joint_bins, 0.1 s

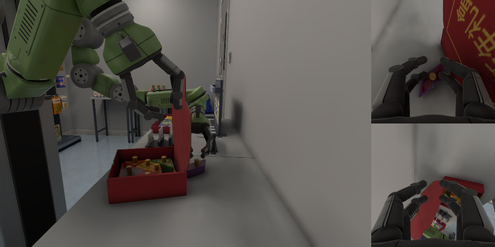R joints 16 -12 78 67 93 -151 -141, 540 -210 1029, 37 38 -85, -80 -33 -50, 24, tips 18 -20 146, 18 20 147, -18 20 147, -18 -20 146. L joints 5 -1 55 42 84 -110 42, 569 49 840, 12 -75 -65, -99 -16 0, 25, tips 18 20 146, 18 -20 147, -18 -21 147, -18 20 146. Torso joints 669. Base. Camera 654 -579 1083, -19 96 -23, 98 20 1

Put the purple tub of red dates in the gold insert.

128 128 128 128 128 128 128 48 128 128 128 128 128 128 128 128 128 128 128 128 128 129 125 127 127 131 124 50 128 128 128 128 128 128 128 128 128 128 128 128 128 128 128 128
